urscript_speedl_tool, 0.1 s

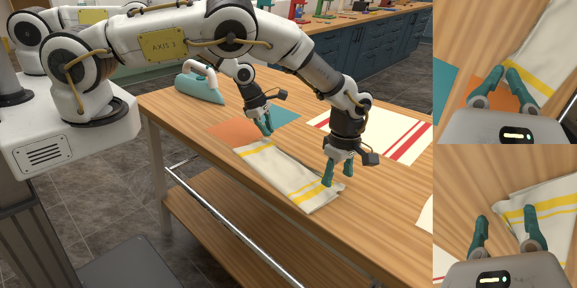R 302 427 511, 6 99 -9, -87 1 -49, 62. L 162 418 718, 43 88 -19, -60 12 -79, 4. Camera 1344, 0 54 84, 100 0 0

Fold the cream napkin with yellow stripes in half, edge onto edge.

speedl(in_tool([0.007, -0.003, -0.032, 0.00, 0.00, 0.00]), a=5) # right
rq_move(36) # right
speedl(in_tool([-0.032, 0.002, 0.053, -0.04, 0.07, -0.53]), a=5) # left
rq_move(230) # left
